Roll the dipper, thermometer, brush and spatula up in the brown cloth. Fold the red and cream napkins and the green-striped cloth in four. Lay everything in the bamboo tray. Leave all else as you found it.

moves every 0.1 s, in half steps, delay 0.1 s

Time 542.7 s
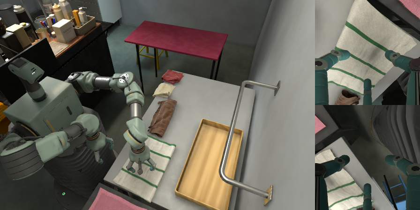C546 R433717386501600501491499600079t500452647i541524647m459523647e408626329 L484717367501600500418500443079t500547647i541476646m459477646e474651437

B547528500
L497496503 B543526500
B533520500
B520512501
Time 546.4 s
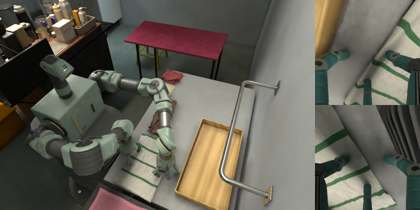C546 R464737392500600500492500600079t500452647i541524647m459523647e447638336 L511736370500600500418500443079t500547647i541476646m459477646e503662438

R499506501 L497506500
R497508500 L499506501
R497506500m499501500 L499508501
hold
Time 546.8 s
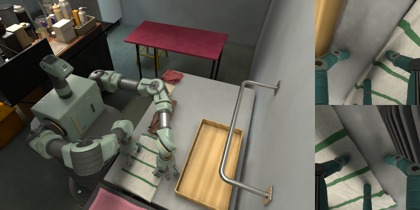C546 R464737392501600500493500600079t500452647i541524647m459523646e447639336 L511737369500600500418500443079t500547646i541476646m459476646e503663438

Rt500501500 L499506501t500501500m499500501
R497504500m499501501
hold
L499504501
Lm499500502
Rm498501501 L499504501499500499500
Rm498502501
hold
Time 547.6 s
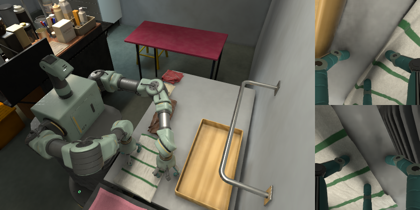C546 R464737392501600500493500600079t500452646i541524647m459523646e447639336 L511737369499600501417500444079t500547646i541476646m459476647e502663437

hold
R500504500t500505500i496497500m504498500 L497506503t500495500i496502500m504503500
L496504504
R501504499t500505500i496498500
